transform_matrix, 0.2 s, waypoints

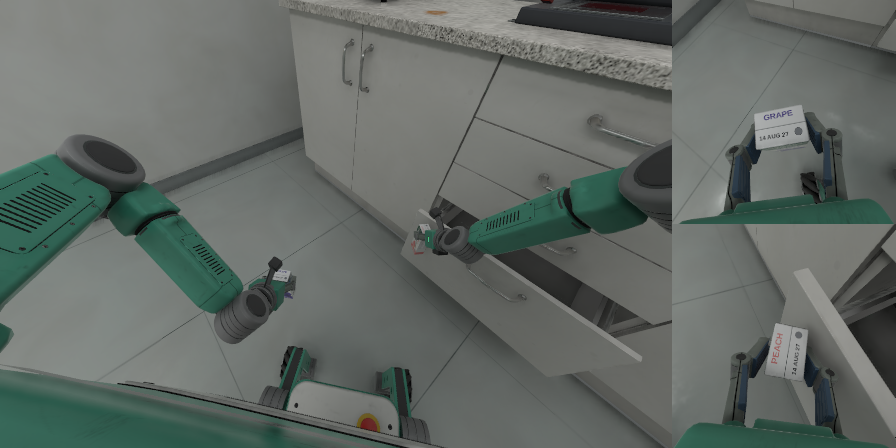R 634 -202 204, 67 19 -71, 26 -97 -1, 35. L 377 213 230, 71 0 -71, 0 -100 0, 47. Base. Head 10 50. Camera 119 14 822, 63 11 -77, 17 -98 0
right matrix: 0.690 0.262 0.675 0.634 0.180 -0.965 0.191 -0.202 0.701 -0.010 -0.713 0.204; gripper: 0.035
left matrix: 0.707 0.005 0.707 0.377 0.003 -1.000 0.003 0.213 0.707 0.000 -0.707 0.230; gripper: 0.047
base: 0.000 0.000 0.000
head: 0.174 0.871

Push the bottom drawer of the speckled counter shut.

right matrix: 0.684 0.254 0.684 0.673 0.177 -0.967 0.181 -0.237 0.707 -0.003 -0.707 0.206; gripper: 0.032
left matrix: 0.707 0.005 0.708 0.377 0.003 -1.000 0.003 0.213 0.708 0.000 -0.707 0.231; gripper: 0.045
head: 0.172 0.872
